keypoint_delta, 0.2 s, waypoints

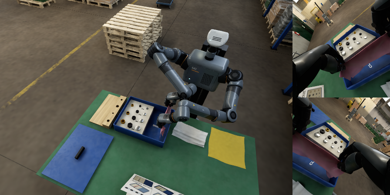R 205 934 736, -1 100 0, -94 -1 35, 1, tips 17 41 122, 25 62 123, 6 54 125, -13 54 121. L 142 933 570, 0 100 0, 93 0 -36, 0, tips 18 -43 124, 25 -59 123, 6 -51 126, -13 -50 121. Base. Camera 1985, 2 76 65, 100 -3 0

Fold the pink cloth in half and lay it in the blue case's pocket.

R500513500496500501504500498t500505498i500499500m500497498r500500500 L500514500500500500500500500t500489496i500501499m500506498r500500500 B500500500
